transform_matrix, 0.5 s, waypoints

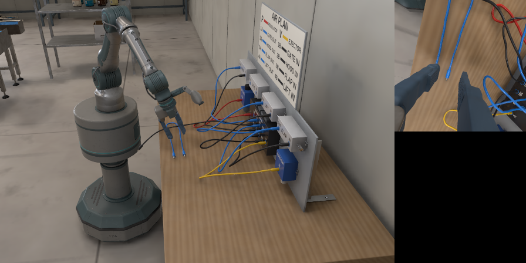R 431 -453 899, 36 7 -93, 92 16 37, 44. Base. Camera 487 -1783 1663, 1 87 -50, 100 -1 -1
matrix: -0.174 0.916 0.362 0.431 0.985 0.160 0.067 -0.453 0.003 0.368 -0.930 0.899; gripper: 0.044
base: 0.000 0.000 0.000

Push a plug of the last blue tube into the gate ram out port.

matrix: -0.100 0.916 0.388 0.437 0.995 0.094 0.036 -0.475 -0.003 0.390 -0.921 0.851
